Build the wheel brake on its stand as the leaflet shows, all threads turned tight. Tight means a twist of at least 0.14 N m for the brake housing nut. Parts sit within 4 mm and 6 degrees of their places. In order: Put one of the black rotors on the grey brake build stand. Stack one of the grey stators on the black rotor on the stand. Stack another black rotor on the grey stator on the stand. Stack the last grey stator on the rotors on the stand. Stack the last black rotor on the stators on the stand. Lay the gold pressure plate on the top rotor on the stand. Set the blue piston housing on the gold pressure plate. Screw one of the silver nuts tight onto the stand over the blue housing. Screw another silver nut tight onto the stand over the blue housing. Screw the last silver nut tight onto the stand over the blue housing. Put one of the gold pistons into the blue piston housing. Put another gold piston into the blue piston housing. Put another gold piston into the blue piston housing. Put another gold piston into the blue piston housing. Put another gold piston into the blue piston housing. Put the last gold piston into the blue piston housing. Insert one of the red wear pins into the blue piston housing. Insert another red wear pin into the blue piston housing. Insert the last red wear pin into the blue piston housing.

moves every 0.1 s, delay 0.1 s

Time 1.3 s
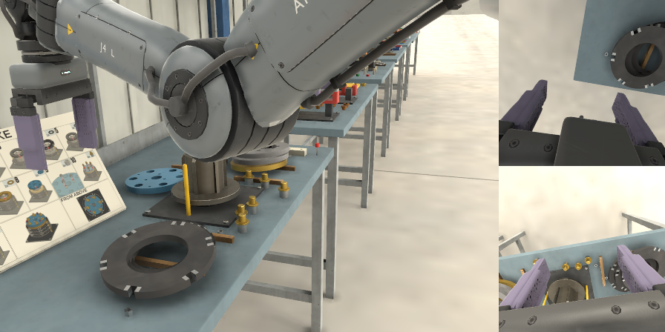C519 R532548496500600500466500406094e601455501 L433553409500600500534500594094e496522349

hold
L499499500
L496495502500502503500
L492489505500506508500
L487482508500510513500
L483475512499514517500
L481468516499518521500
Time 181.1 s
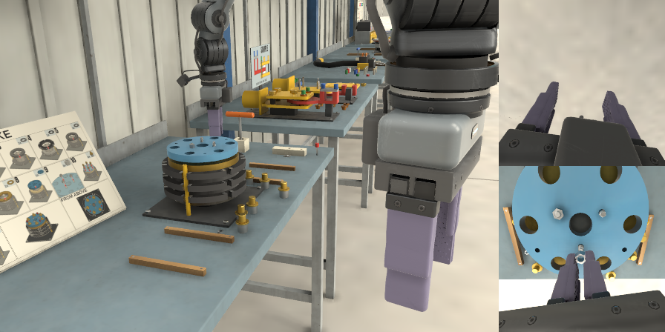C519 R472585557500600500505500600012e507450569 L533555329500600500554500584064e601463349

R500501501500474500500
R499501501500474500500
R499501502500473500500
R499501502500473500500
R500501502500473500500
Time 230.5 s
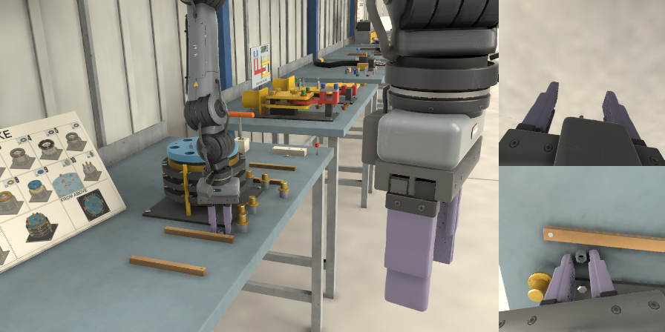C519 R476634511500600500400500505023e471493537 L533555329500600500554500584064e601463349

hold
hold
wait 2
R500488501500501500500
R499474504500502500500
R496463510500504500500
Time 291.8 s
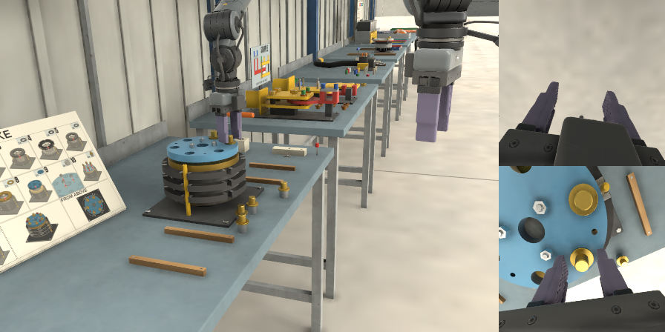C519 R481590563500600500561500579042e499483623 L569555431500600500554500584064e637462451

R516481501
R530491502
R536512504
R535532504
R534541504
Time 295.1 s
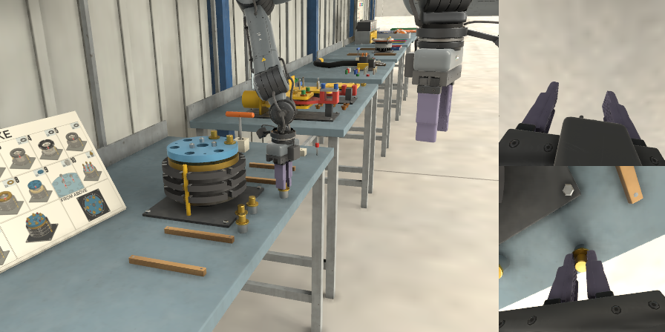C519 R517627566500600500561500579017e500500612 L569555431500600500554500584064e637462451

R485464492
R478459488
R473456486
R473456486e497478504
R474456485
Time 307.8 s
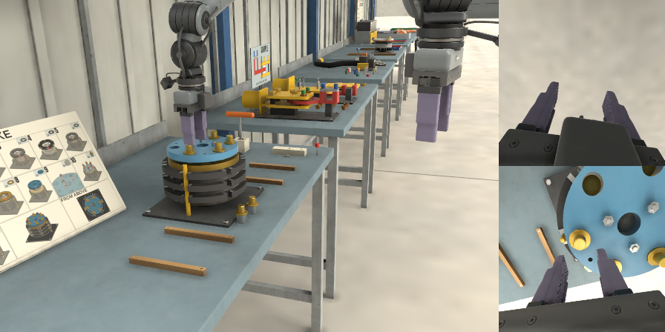C519 R461585539500600500540500592042e495484596 L569555431500600500554500584064e637463451

R514499494500482499500
R514499494500482500500
R513499494500482500500
R513499494500482500500
R513499494500482500500
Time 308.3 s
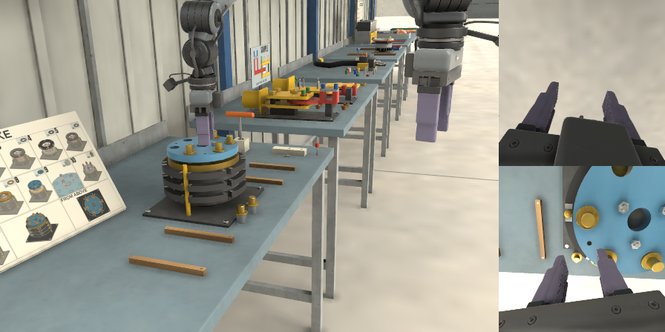C519 R468584536500600500506500600042e495482596 L569555431500600500554500584064e637463451

R514499494500482500500e500495497
R514499494500482500500e500493496
R513499494500482500500
R513499495500482500500
R514498494500482500500
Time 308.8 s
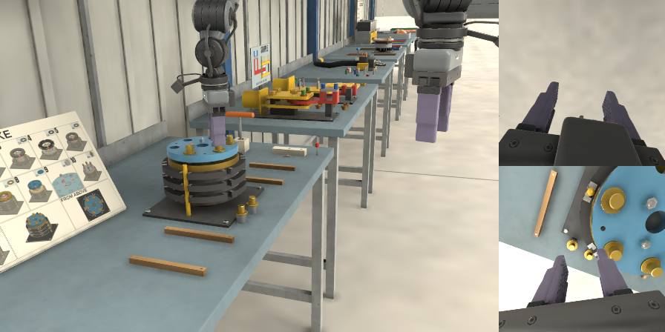C519 R476584532500600500468500595042e495480594 L569555431500600500554500584064e637463451

R513499494500482500500
R512501495500482500500
R509505496500482499500
R506509497500482499500
R504513499500482500500
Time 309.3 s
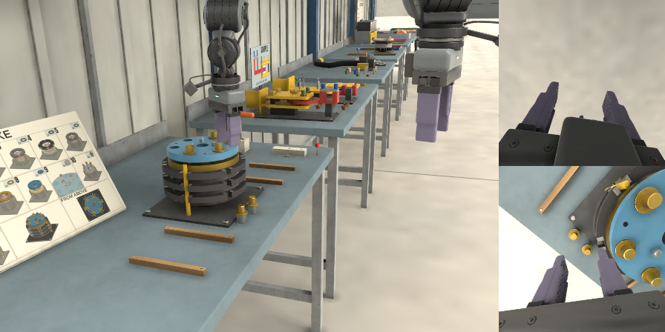C519 R482584529500600500440500580042e495479592 L569555431500600500554500584064e637463451

R503514499500482500500
R502514499500483500500
R502514499500483500500
R503514499500482500500
R503514499500482500500
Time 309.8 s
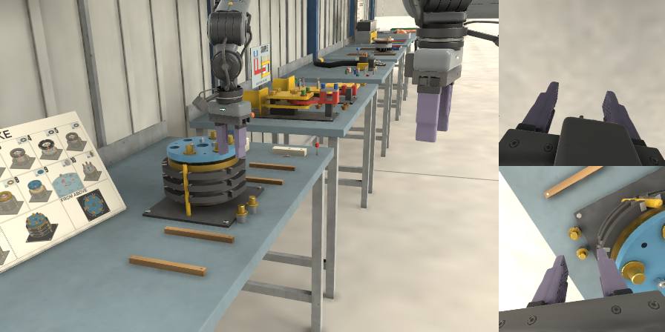C519 R484592528500600500414500551042e496482588 L569555431500600500554500584064e637463451

R502514499500482500500e502501492
R502514499499482500500
R502514499499482500500
R502515500500482500500
R503515498500482500500e502513495
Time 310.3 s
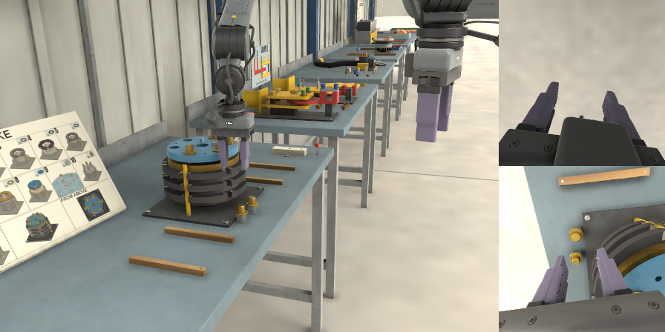C519 R485600528500600500402500522042e497484585 L569555431500600500554500584064e637463451

R503514499500482500500
R502514500500482500500
R501514499500482501500
R503514499500482500500e503509497
R503514499500482500500e502513496
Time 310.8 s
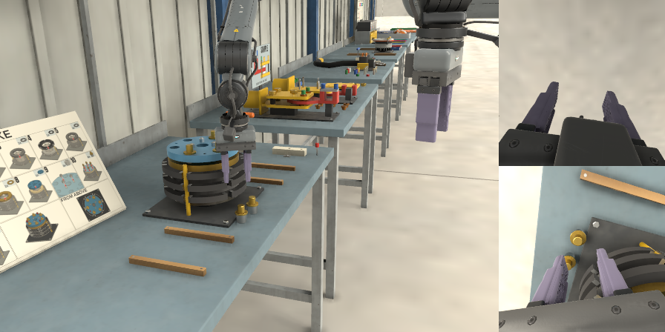C519 R487609527500600500402500483042e498490581 L569555431500600500554500584064e637462451

R502515499500482500500e503509494
R502514499500482500500e503508493
R502512499499484500500e502510497
R502511500500487500500e503509499
R501507500500491500500e502506498
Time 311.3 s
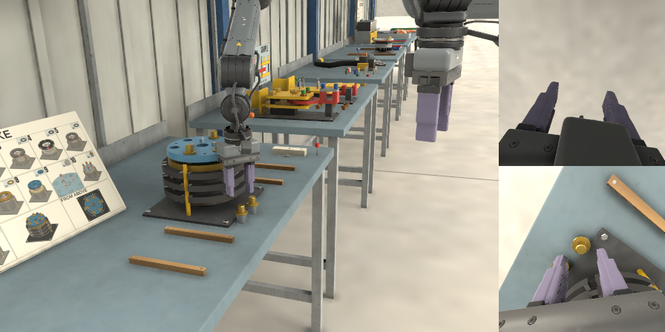C519 R488616527500600500411500454042e499494579 L569555431500600500554500584064e637463451

hold
R500501500
hold
hold
R499507500500500500487
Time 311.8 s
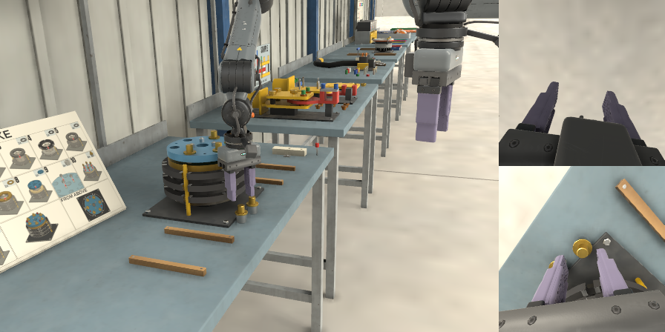C519 R488618527500600500415500447042e500496578 L569555431500600500554500584064e637463451

R499515500
R500516500
R500513500
R500511501
R500510500
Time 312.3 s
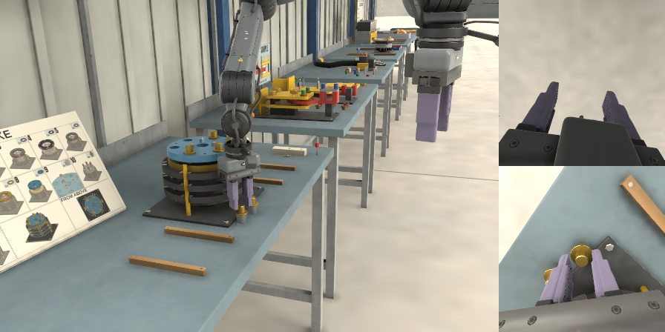C519 R488625527500600500415500447029e502500576 L569555431500600500554500584064e637463451

R500507500
hold
hold
R500499500500500501484
hold
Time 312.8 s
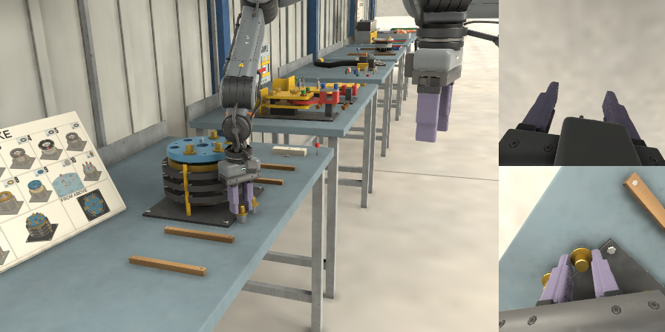C519 R488627527500600500415500447029e503502575 L569555431500600500554500584064e637463451

R500500500
hold
hold
hold
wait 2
R498488499500501499500
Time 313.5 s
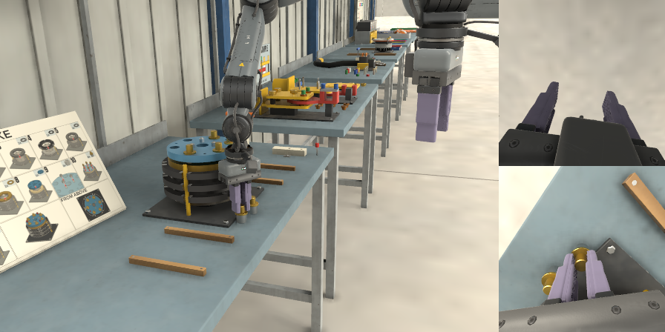C519 R488627527499600500415499447017e503502575 L569555431500600500554500584064e637463451

R495474499500503499500
R487463498500508500500
R482457496500513500500
R479453495500515500500
R477452495500516500500
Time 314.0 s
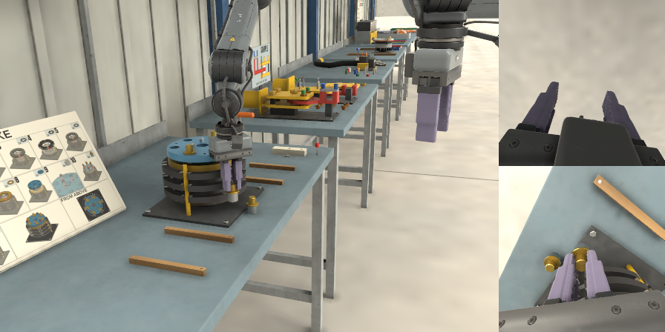C519 R481606525500600500407500463017e498490581 L569555431500600500554500584064e637463451

R476451495500517500500
R476451496500517500500
R473454499500517500500
R468459504501517500500
R462472513501518500500
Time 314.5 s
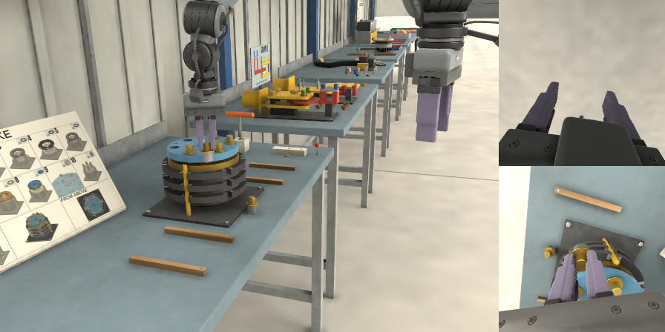C519 R468583525500600500400500492017e497481585 L569555431500600500554500584064e637463451

R459485521500518500500
R462498533500518500500
R467506540500517500500
R474512544500516500500
R481513544500515500500
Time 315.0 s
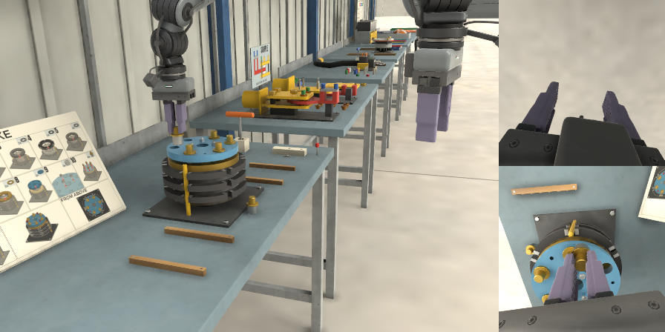C519 R448579542500600500403500526017e496480589 L569555431500600500554500584064e637463451

R488511536500512500500
R493507525500508500500
R497504512500504501500e498497508
Re499497503
R500499500500500500500
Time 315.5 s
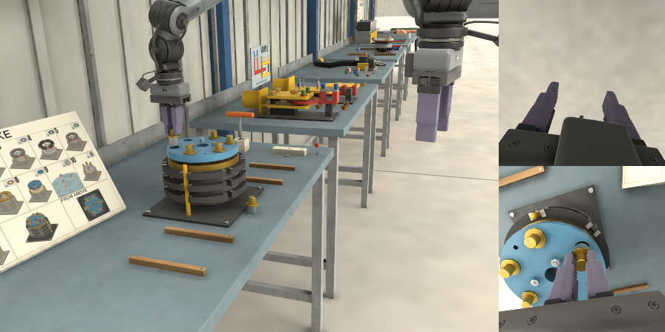C519 R444583556500600500409500541017e495482599 L569555431500600500554500584064e637463451

hold
R500500500
R500503500
R500506500
R500507501
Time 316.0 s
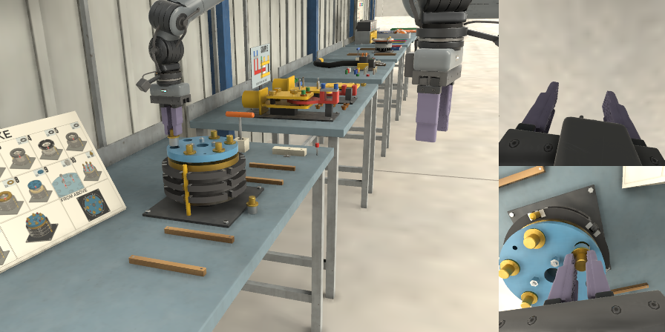C519 R444584556500600500409500541017e495482599 L569555431500600500554500584064e637463451

R500507501
R500507500
R500509500
R500511500
R500511500
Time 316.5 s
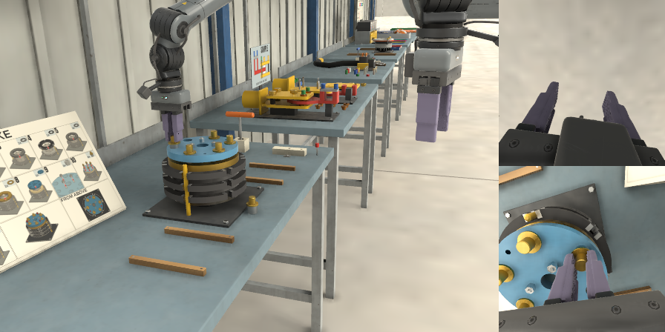C519 R444589557500600500409500541017e495485598 L569555431500600500554500584064e637463451

R500507500
hold
hold
R500500500
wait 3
R500500500500500500512
hold
hold
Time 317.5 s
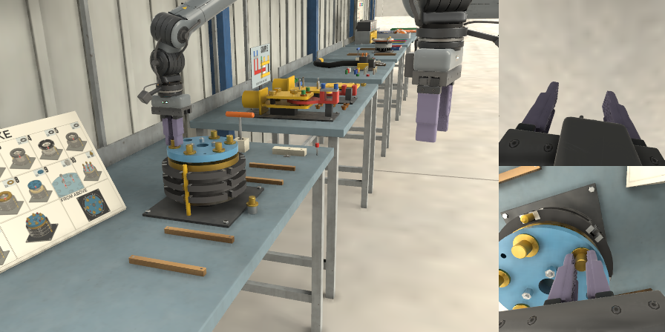C519 R444591556500600500409500541017e496486597 L569555431500600500554500584064e637463451

hold
hold
hold
R500496500500500500513
R500485500500501500500
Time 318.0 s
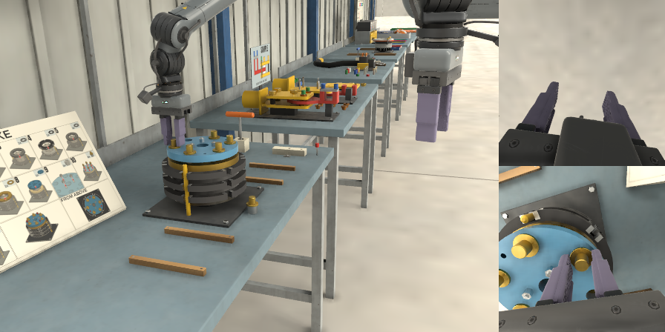C519 R444590556500600500409500541042e496486597 L569555431500600500554500584064e637463451

R502478499501505500500
R507483496502511501500
R513492492502516503500
R517497490502518503500
R518499488503518503500
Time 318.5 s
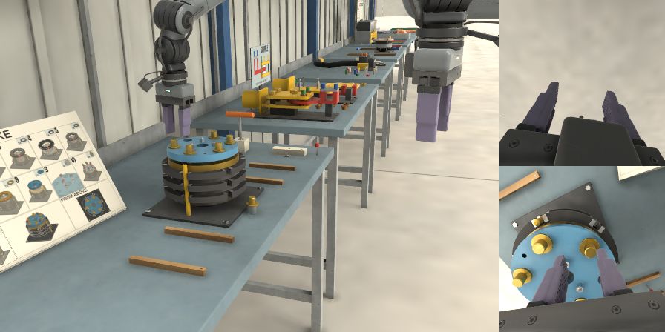C519 R449583553497600503420496560042e495482601 L569555431500600500554500584064e637463451

R519500488503518503500
R520500487502518504500
R520500488502518504500
R519500488502519503500
R519500488503519503500
